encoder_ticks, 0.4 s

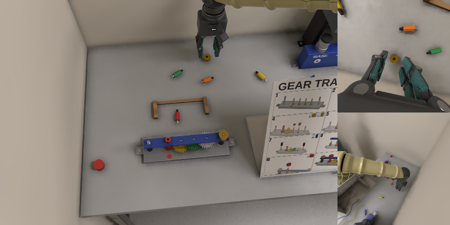R joints 109 10 38 60 -45 -63 45, 958 -94 56, -1 -1 -100, 26 96 -1, 41. Torso joints 605. Camera 392 237 829, 44 -14 -89, -34 -94 -2
3284,2158,2476,2736,1537,1334,2564,41,605

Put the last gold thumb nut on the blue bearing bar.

3283,2158,2474,2738,1537,1341,2564,41,605
